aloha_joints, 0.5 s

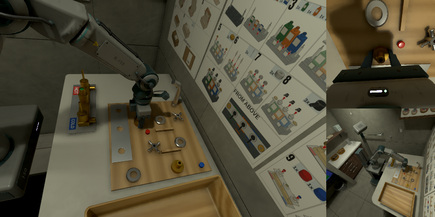R joints 5 32 13 101 -10 48 12, 572 43 903, 0 0 -100, 1 -100 0, 45. Torso joints 478. Base. Camera 447 -379 1432, 33 63 -70, 94 -28 19
[0.088, 0.558, 0.229, 1.762, -0.167, 0.843, 0.214, 0.41, 0.478, 0.000, 0.000, 0.000]

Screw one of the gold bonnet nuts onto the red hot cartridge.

[0.096, 0.527, 0.246, 1.757, -0.165, 0.880, 0.176, 0.35, 0.478, 0.000, 0.000, 0.000]
